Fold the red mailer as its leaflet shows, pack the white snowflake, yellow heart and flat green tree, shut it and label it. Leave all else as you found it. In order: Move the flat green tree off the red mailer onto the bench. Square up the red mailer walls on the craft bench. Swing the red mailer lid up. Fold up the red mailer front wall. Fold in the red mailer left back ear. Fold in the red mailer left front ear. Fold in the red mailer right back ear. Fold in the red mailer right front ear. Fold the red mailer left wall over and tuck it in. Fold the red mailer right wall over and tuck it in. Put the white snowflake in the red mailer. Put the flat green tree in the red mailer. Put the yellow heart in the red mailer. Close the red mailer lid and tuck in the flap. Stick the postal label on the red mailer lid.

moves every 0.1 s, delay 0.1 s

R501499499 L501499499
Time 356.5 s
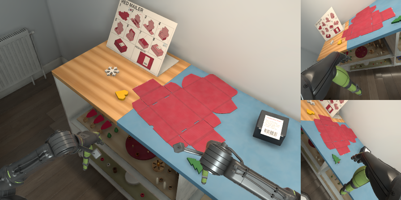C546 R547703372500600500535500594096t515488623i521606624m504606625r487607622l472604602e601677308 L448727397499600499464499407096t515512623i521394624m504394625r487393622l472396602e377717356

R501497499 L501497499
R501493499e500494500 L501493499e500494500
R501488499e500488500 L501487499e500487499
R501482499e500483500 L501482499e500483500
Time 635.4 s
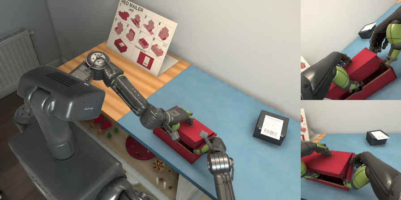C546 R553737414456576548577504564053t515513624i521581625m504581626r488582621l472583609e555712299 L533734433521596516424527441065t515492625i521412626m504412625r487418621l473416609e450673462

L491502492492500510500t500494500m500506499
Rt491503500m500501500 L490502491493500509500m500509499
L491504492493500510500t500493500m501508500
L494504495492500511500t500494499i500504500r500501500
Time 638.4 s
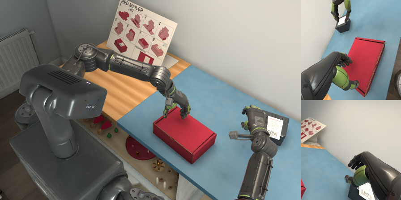C546 R598722437499578563521439576029t515525624i521569625m504569626r488570621l473572609e560709321 L525727446479598499403479486061t515491624i521415625m504415626r487415621l473413609e440668468

R527504496511500486500 L497494519500516503500
R524511483512505490500 L497494518499516503500
R521516473513509493500 L497494518499516504500
R519518468513510495500 L498494518500516504500
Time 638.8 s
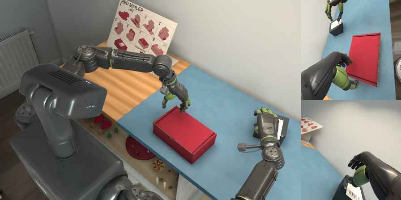C546 R611725433513566574512425565029t515525624i521569625m504569626r488570621l473572609e555717327 L524725455473596503404473510061t515491624i521415625m504415626r487415621l473413609e439669468

R518520469513510496500 L498494517500515503500e509499496
R521525475510509497500 L498496511500510502500
R522528483507507498500
R513518492
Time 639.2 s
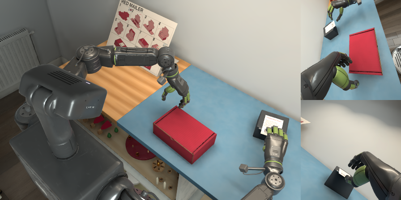C546 R620736421527552581516414549029t515525624i521569625m504569626r488570621l473572609e546729326 L524723461470595508409469527061t515491624i521415625m504415626r487415621l473413609e442669467

R502505498501501499500
hold
hold
R499498500
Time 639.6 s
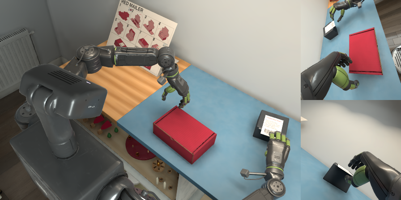C546 R622739420529550582516413547029t515525624i521569625m504569626r488570621l473572609e544730330 L524723461470595508409469527061t515491624i521415625m504415626r487415621l473413609e442669467

hold
hold
L498499501
hold
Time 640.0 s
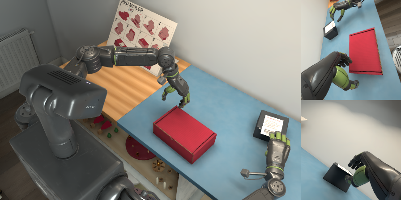C546 R623739420529550582516413547029t515525624i521569625m504569626r488570621l473572609e544730330 L524723461470595508409469527061t515491624i521415625m504415626r487415621l473413609e442669467

hold
hold
R500498506t500505500i500496500m500494500r500496500l500495500
R502498512
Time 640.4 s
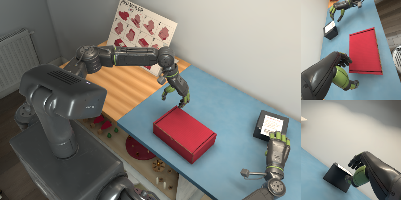C546 R623739420529550582516413547029t515525624i521569625m504569626r488570621l473572609e544730330 L524723461470595508409469527061t515491624i521415625m504415626r487415621l473413609e442669467

R503497515t500505500i500496500m500494500r500496500l500495500
R503497515t500504500i500495500m500494499r500496500l500495500
R503497515t500504500m500494500r500496500l500494500
R502498513i500495500m500495500r500496500l500494500
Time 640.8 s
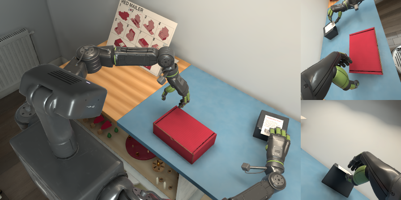C546 R625739427529550582516413547016t515531624i521563625m504561625r488564621l472565610e546726337 L524723461470595508409469527061t515491624i521415625m504415626r487415621l473413609e442669467

R500498508t500504500i500495500m500495500r500496500l500494500
Rt500504500i500495500m500494500r500496500l500494500
Rt500504500i500495500m500494500r500496500l500494500
Rt500504500i500495500m500495500r500496500l500495500
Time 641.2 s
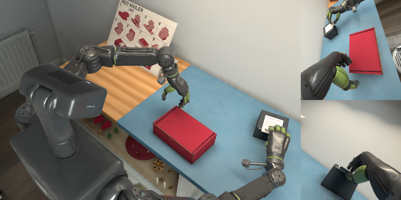C546 R625739430528550582516413547006t515535624i521557625m504554626r488559621l472557610e548723341 L524723461470595508409469527061t515491624i521415625m504415626r487415621l473413609e442669467

Rt500504500i500495500r500496500
Rt500504500i500495500r500495500
Rt500505500r500495500
Rt500502499i500498499m500498499r500492500l500496500
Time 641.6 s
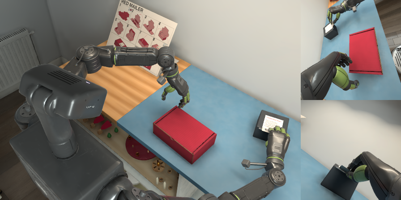C546 R625739430529550582516413547000t515538625i521553626m504552626r488554622l472553610e547723341 L524723461470595508409469527061t515491624i521415625m504415626r487415621l473413609e442669467

Rt500506497i500496498m501497498
Rt501510496i499494497m501495498
Rt501513496r500499499
Rr500498499
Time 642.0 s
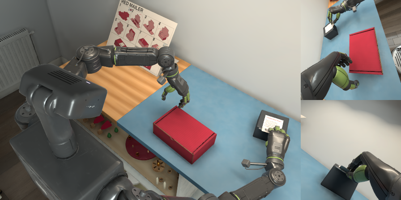C546 R625739430529550582516413547000t515538624i521551625m504550625r488549622l472550610e548723341 L524723461470595508409469527061t515491624i521415625m504415626r487415621l473413609e442669467

Rt501512496
hold
R499498499m500496498
hold
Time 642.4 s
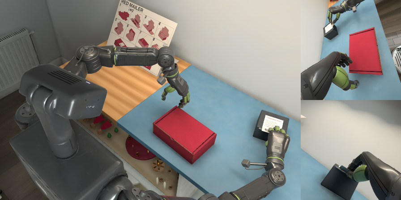C546 R625739430529550582516413547000t515540624i520551625m504551626r487549622l472549610e547723341 L524723461470595508409469527061t515491624i521415625m504415626r487415621l473413609e442669467

Rr501497499
hold
hold
R498475497e504499488
R495453496e507500476
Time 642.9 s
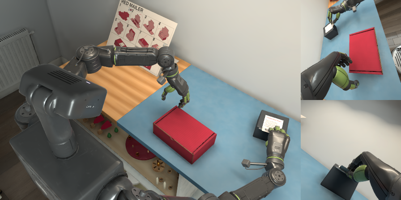C546 R625738430529550582516413548000t515540624i520551625m504550626r488548622l472549610e548723341 L524723461470595508409469527061t515491624i521415625m504415626r487415621l473413609e442669467

R484448496500499501500
R472458499
R459473502500499500500
R448487505500498500500
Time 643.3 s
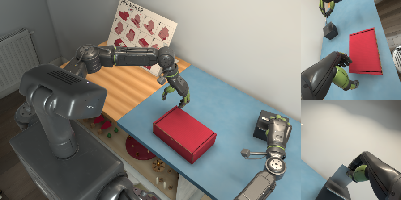C546 R619718429529550582516413547000t515540624i520552625m504550626r488546621l472549610e550724328 L524723461470595508409469527061t515491624i521415625m504415626r487415621l473413609e442669467

R444494505e500499467
R445494505e509485466
R450495504
R455497503e521464479
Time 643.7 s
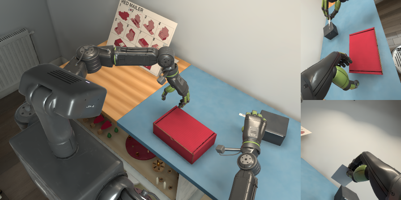C546 R595715431528550582515413547000t515540624i520552625m504550626r488546621l472549610e551722312 L524723461470595508409469527061t515491624i521415625m504415626r487415621l473413609e442669467

R456498502500501501500e516470489
R450501503500504501500e510480498
R446502504500508500500e504494507
R444503504499510500500
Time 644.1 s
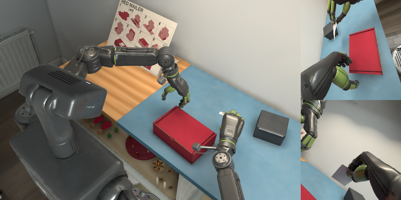C546 R575714432531549581518413546000t515540624i520552625m504550626r488546621l472549610e558708305 L524723461470595508409469527061t515491624i521415625m504415626r487415621l473413609e442669467

R444503504499512500500
R444503504500513500500
R445504503500513500500
R446503503500514500500
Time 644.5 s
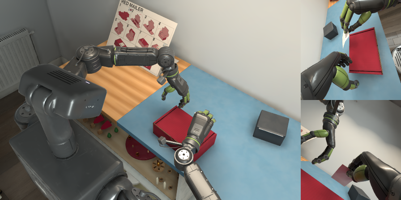C546 R551716434545550574526413542000t515540624i520552625m504550626r488546621l472549610e556715315 L524723461470595508409469527061t515491624i521415625m504415626r487415621l473413609e442669467

R454502503500512500500t500509497
R475500501
R494499500
R501499499
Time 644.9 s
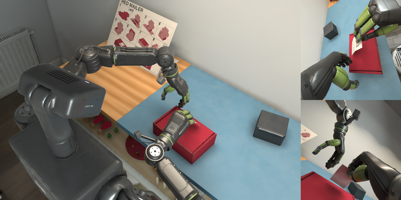C546 R536717435555550567532414539000t515540624i520552625m504550626r488546621l472549610e546728330 L524723461470595508409469527061t515491624i521415625m504415626r487415621l473413609e442669467

hold
hold
hold
R500499500
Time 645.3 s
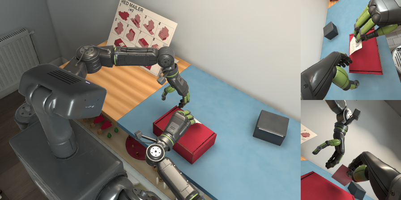C546 R536717435554550567532414539000t515540624i520552625m504550626r488546621l472549610e546727330 L524723461470595508409469527061t515491624i521415625m504415626r487415621l473413609e442669467

hold
R500499500
hold
hold
R497509495500501499500
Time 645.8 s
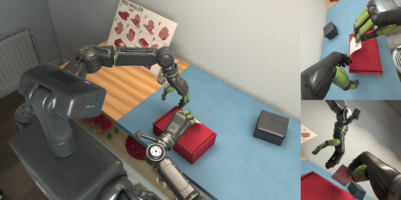C546 R536717435554550567532413539000t515540624i520552625m504550626r488546621l472549610e546727330 L524723461470595508409469527061t515491624i521415625m504415626r487415621l473413609e442669467

R495519491500502499500 L501500496
R495522490500502500500 L510505482
R495521491 L519511467
R496520492500501500500 L524514461
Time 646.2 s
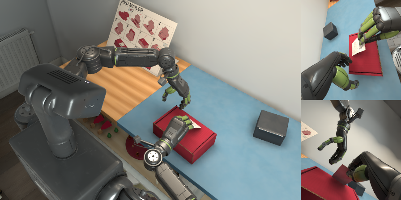C546 R535724432556550566532413538000t515540624i520552625m504550626r488546621l472549610e544730327 L526724458471595508409469527061t515491624i521415625m504415626r487415621l473413609e444669466

R497518494 L523514462
R497511497 L515515473
L506515486e511504493
L502514494e505505497
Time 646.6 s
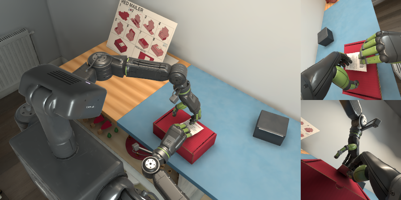C546 R534731430557550566532413538000t515540624i520552625m504550626r488546621l472549610e542733324 L535731443470595509409469527061t515491624i521415625m504415626r487415621l473413609e454673460

L500513496e503507498
L499508498
Li500498501
Li500496501
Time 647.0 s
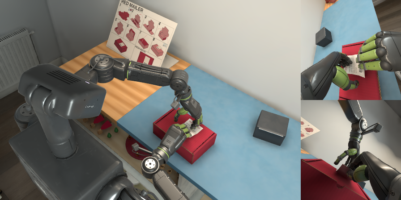C546 R534732430557550566532413538000t515540624i520552625m504550626r488546621l472549610e542733324 L537735441472596508408470527059t515491624i521418624m504416626r487415621l473413609e455674459

hold
Rt500507498i500496499 Li501495501m500499499
R499497500t500502499i500499499m500499499 Li501494501
Rt500499500i500501500m500501500r500501500l500501500 Li501493501
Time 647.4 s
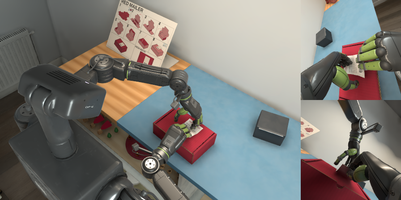C546 R534732430557550566532413538000t515540624i520552625m504550626r488546621l472549610e542733324 L537735441472596508408471527059t515491624i520419625m504416626r487415621l473413609e455674459

R499496499t500497500i500503500m500504500r500504500l500504500
R499496499t500496499i500506500m500506500r500506500l499505500 Li501492500
R499496499t500485499i500512499m500516500r500520502l499519501 Li501491500
R499496499t500480498i500517500m500519500r500522501l500522500 L497506499i501491500
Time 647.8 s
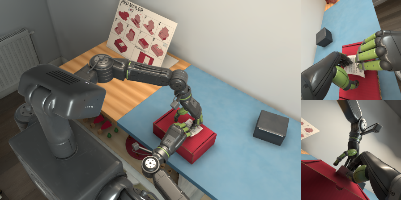C546 R534731430557550566532413538005t515534625i521555625m504554626r488549621l472552610e542733325 L537735441472596508408471527059t515491624i521418626m504415625r487415621l473413609e455674459

R499495499t500481499i500515501m500515500 Li501490500
R498496499t500488498m500508500r500510499 L497505499
R498496499l501504499 Li500489500m500500501
R498496499t501499499
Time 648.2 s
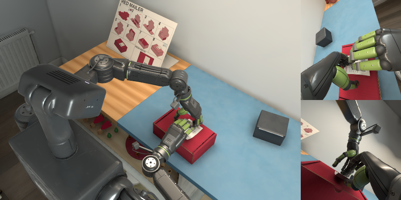C546 R534730430557550566532413538045t514512624i521572626m504572626r488571622l472574610e542732325 L537735441472596508408471527060t515491624i521418626m504415625r487415621l473413609e455674459

R497496499t502502500 Li500488499
R496496498t502505501
R495497496t502506501 Li500488500
R494498494t503507501 Li500488500
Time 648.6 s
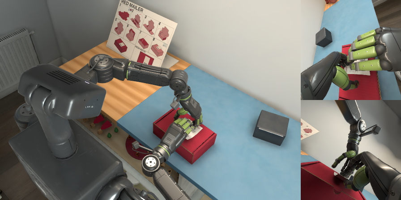C546 R534728430557549566532413538047t514511623i521573626m504573626r488573621l473576609e542732325 L537735441472596508408471527060t515491624i521417625m504415625r487415621l473413609e455674459

R492498493t503506500
R492498492t502506500 Li501490499
R492498493
Li501491499
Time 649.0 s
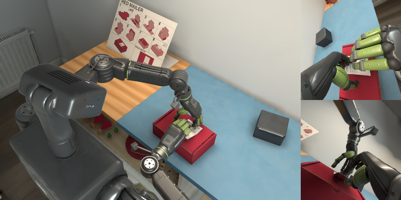C546 R533728428557549566532413538040t515518624i521573626m504573626r488573621l473576609e542733324 L537735441472596508408471527061t515491624i521414626m504415626r487415621l473413609e455674460

Rt499502500
R501500501t499501500 Li501494500
Rt499500500
Li501495500
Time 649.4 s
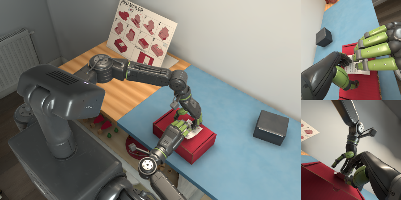C546 R531728427557550566532413538037t515521624i521573626m504573626r488573621l473576609e542733324 L536735441472596508408471527063t515491624i521412625m504415626r487415621l473413609e455674459

hold
R500500500 Li500495500
Li500496500
hold
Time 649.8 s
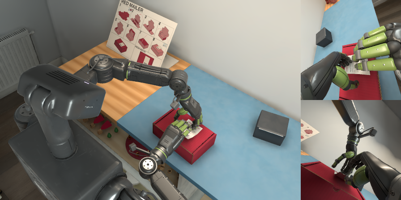C546 R531728427557550566532413538037t515521624i521573626m504573626r488573621l473576609e542733324 L537735441472596508408471527062t515491624i521413625m504415626r487415621l473413609e455674459

hold
R505496482497495502500t500489500i500512500m500512500r500512500l500511500 Li501497500
R512492466494490503500t500477500i500524500m500521500r500520501l500521497e528469455
R523491468492487504500t500478500l500519497
R532493478491487504500m500514499r500514500 L496503498i500498500
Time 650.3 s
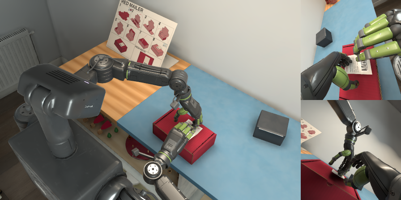C546 R534727420551554567531416544057t515511625i521584626m504583626r488583622l472586609e547727314 L537735441472596508408471527062t515491624i521413625m504415626r487415621l473413609e455674459

R534494480491487504500r500507499l500503499 L487494491m500500499
R530494477492487504500 L478485482i501499500
R526492471492486504500m500501500 L475489479i500502500
R520492466492486504500 L478500480i500503500
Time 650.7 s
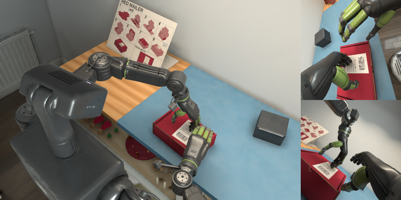C546 R548725410533566568525425561084t515497624i521596626m504597625r488597622l472597606e557703292 L533733437471595508409470527063t515491624i521412625m504415625r487415621l473413609e452672461

R518493462492487504500 L486511488
R514495463492488504500 L495515496i500502500m500500501
R507497477495492503500 L499510501
R502499492 L498501503
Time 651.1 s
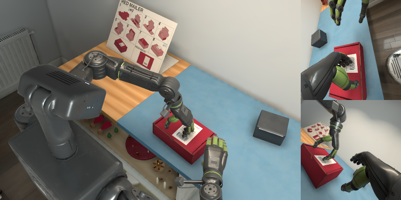C546 R556723394515575564516434573085t515497624i521596626m504597625r488597622l472597606e551680273 L527735431471595508409470527061t515491624i521416625m504415625r487415621l473413609e449673463

L492487509m500499500e494489503
L486472516m500499500
L478471526
L470480535
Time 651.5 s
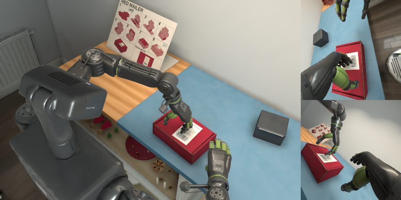C546 R557723392512576563515435575085t515497624i521596626m504597625r488597622l472597606e550678271 L524730435471595508409469527061t515491624i521415625m504415625r487415621l473413609e446670465

L467486539
L467487539
L468487540e467494509
L471488536
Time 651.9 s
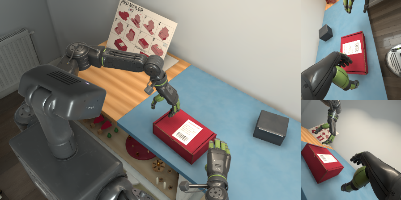C546 R556723392513576564515435575085t515497624i521596626m504597625r488597622l472597606e550678271 L511723452471595508409470527061t515491624i521415625m504415625r487415621l473413609e430668471

L481492522
hold
hold
L500499499
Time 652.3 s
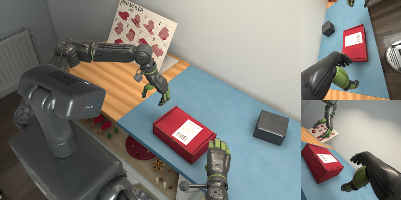C546 R556723392513576563515435575085t515497624i521596626m504597625r488597622l472597606e550678271 L503720462471595508409470527061t515491624i521415625m504415625r487415621l473413609e421667473

L499499500
hold
R497498500
hold
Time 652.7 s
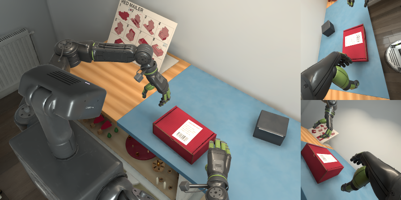C546 R557723392513576564515435575085t515497624i521596626m504597625r488597622l472597606e550678271 L503720462470595508409469527061t515491624i521415625m504415625r487415621l473413609e421667473

hold
R498499499
hold
hold
R499499500
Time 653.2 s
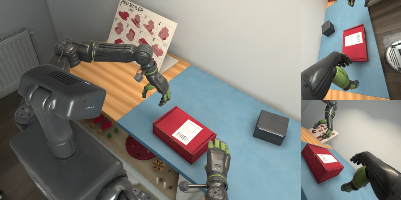C546 R556723392513576564515435575085t515497624i521596626m504597625r488597622l472597606e550678271 L503720462470595508409469527061t515491624i521415625m504415625r487415621l473413609e421667473

hold
hold
hold
hold
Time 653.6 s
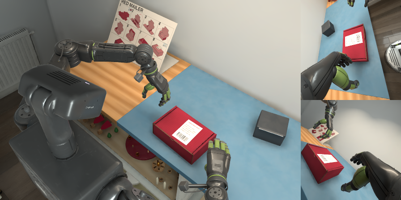C546 R556723392513576563515435575085t515497624i521596626m504597625r488597622l472597606e550678271 L503720462470595508409469527061t515491624i521415625m504415625r487415621l473413609e421667473

hold
hold
hold
hold
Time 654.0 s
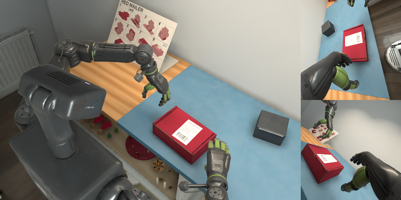C546 R556723392513576564515435575085t515497624i521596626m504597625r488597622l472597606e550678271 L503720462470595508409469527061t515491624i521415625m504415625r487415621l473413609e421667473

done
